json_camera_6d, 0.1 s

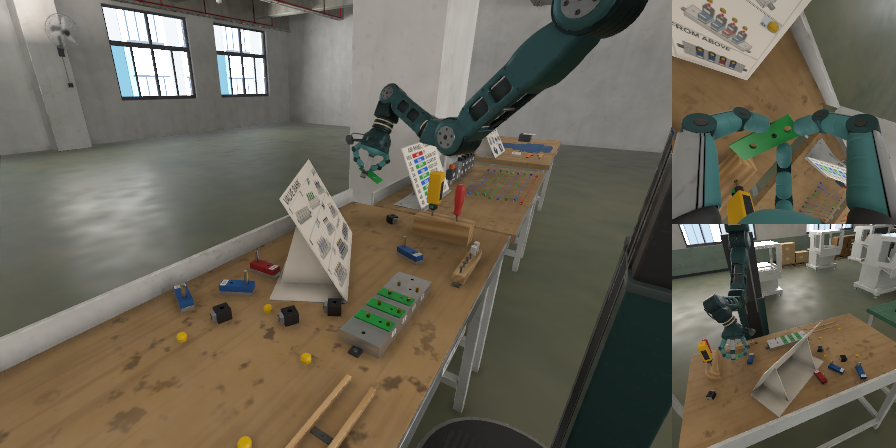R 95 -177 1123, -25 63 73, 25 -69 68, 31, tips 0 -26 136, 18 11 135, -21 12 136. Base. Camera 493, 1 -93 -38
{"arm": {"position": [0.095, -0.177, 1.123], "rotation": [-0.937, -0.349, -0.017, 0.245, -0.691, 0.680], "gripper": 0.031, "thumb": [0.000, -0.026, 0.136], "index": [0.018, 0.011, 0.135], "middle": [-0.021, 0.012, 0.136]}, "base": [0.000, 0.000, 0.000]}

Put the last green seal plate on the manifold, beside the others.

{"arm": {"position": [0.103, -0.169, 1.093], "rotation": [-0.926, -0.311, -0.215, 0.151, -0.826, 0.543], "gripper": 0.017, "thumb": [0.000, -0.021, 0.133], "index": [0.019, 0.008, 0.136], "middle": [-0.015, 0.005, 0.132]}, "base": [0.000, 0.000, 0.000]}
